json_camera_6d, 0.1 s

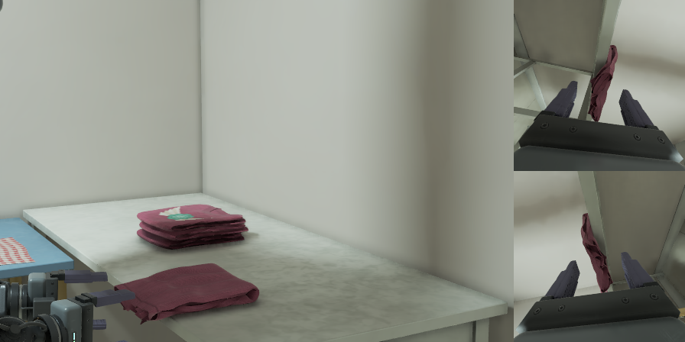R -219 247 1320, 72 -5 69, -5 99 12, 76. L -280 231 1429, 97 2 26, 5 -99 -12, 76. Base. Camera 437, 0 -99 -15
{"right": {"position": [-0.219, 0.247, 1.320], "rotation": [0.687, 0.124, -0.716, -0.050, 0.991, 0.123], "gripper": 0.076}, "left": {"position": [-0.280, 0.231, 1.429], "rotation": [-0.252, -0.128, 0.959, 0.049, -0.992, -0.119], "gripper": 0.076}, "base": [0.000, 0.000, 0.000]}

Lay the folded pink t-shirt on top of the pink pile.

{"right": {"position": [-0.213, 0.248, 1.324], "rotation": [0.706, 0.121, -0.698, -0.041, 0.991, 0.131], "gripper": 0.076}, "left": {"position": [-0.274, 0.233, 1.432], "rotation": [-0.227, -0.127, 0.966, 0.041, -0.992, -0.121], "gripper": 0.076}, "base": [0.000, 0.000, 0.000]}
